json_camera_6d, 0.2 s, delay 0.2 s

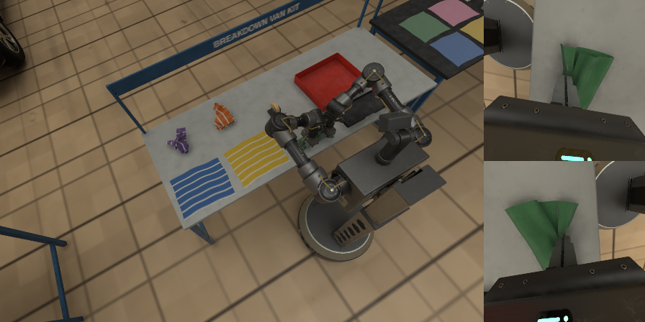R 508 -156 1579, 9 45 89, 46 77 -44, 2. L 405 -97 1561, 9 44 89, -51 -75 42, 2. Base. Camera 1407, -9 -45 -89
{"right": {"position": [0.508, -0.156, 1.579], "rotation": [0.882, -0.451, 0.138, 0.463, 0.772, -0.437], "gripper": 0.002}, "left": {"position": [0.405, -0.097, 1.561], "rotation": [-0.856, 0.492, -0.160, -0.510, -0.750, 0.422], "gripper": 0.002}, "base": [0.000, 0.000, 0.000]}

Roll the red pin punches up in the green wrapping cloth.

{"right": {"position": [0.503, -0.168, 1.575], "rotation": [0.882, -0.450, 0.138, 0.462, 0.772, -0.437], "gripper": 0.005}, "left": {"position": [0.399, -0.110, 1.556], "rotation": [-0.856, 0.492, -0.159, -0.509, -0.750, 0.422], "gripper": 0.005}, "base": [0.000, 0.000, 0.000]}
